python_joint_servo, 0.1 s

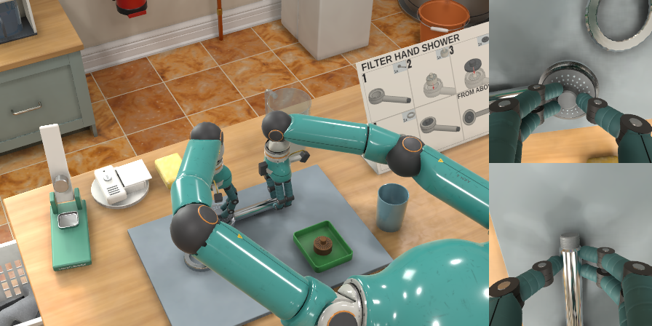R joints 134 3 -74 38 98 -97 -122, 515 189 35, 0 0 -100, -99 -11 0, 17, tips 0 -17 145, 12 17 145, -12 17 146. L joints -11 135 38 91 -52 79 106, 497 349 66, 0 -4 -100, 14 99 -4, 15, tips 0 15 145, 12 -16 146, -12 -19 146. Torso joints 368. Base. Camera -691 636 1351, 70 -21 -68, -31 -95 -2
right.servo_j([2.342, 0.047, -1.288, 0.657, 1.715, -1.686, -2.129])
right.gripper.move(0.017)
right.move_thumb(0.000, -0.017, 0.145)
right.move_index(0.012, 0.017, 0.145)
right.move_middle(-0.012, 0.017, 0.146)
left.servo_j([-0.191, 2.357, 0.663, 1.595, -0.911, 1.372, 1.853])
left.gripper.move(0.015)
left.move_thumb(0.000, 0.015, 0.145)
left.move_index(0.012, -0.016, 0.146)
left.move_middle(-0.012, -0.019, 0.146)
torso.move(0.368)
base.move(0.000, 0.000, 0.000)

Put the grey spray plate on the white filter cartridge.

right.servo_j([2.342, 0.044, -1.288, 0.649, 1.716, -1.688, -2.133])
right.gripper.move(0.002)
right.move_thumb(0.000, 0.012, 0.131)
right.move_index(0.012, -0.009, 0.132)
right.move_middle(-0.012, -0.009, 0.133)
left.servo_j([-0.191, 2.357, 0.661, 1.597, -0.911, 1.368, 1.861])
left.gripper.move(0.000)
left.move_thumb(0.000, 0.013, 0.144)
left.move_index(0.012, -0.014, 0.146)
left.move_middle(-0.012, -0.017, 0.146)
